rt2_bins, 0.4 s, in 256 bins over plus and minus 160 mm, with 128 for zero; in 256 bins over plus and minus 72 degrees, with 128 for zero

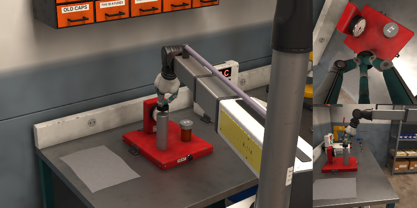R 905 -289 241, 41 -13 -90, -91 -8 -40, 0, tips 0 -10 147, 6 0 145, -6 0 144. Camera -492 717 978, 75 -52 -40, -57 -82 1

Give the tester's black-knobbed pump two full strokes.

0 130 128 161 128 127 128 255 128 128 128 129 128 128 128 128 128
